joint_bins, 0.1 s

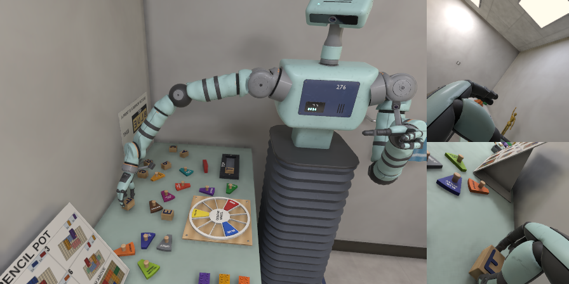R joints 7 84 -75 51 30 32 66, 221 -725 40, 1 5 -100, 95 -32 0, 23, tips 13 15 105, 13 63 105, 6 36 58. L joints 22 0 -13 129 35 -55 88, 457 7 479, 31 -95 4, -92 -31 -24, 81, tips 13 10 103, 18 -89 104, 3 -89 105. Torso joints 333. Base. Camera 1023 -324 710, -90 -8 -43, -10 99 3

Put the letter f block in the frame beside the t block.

122 138 133 142 132 128 121 24 128 128 128 128 128 128 128 128 127 128 128 128 128 128 128 128 255 128 128 128 128 128 128 128 128 128 128 128 128 128
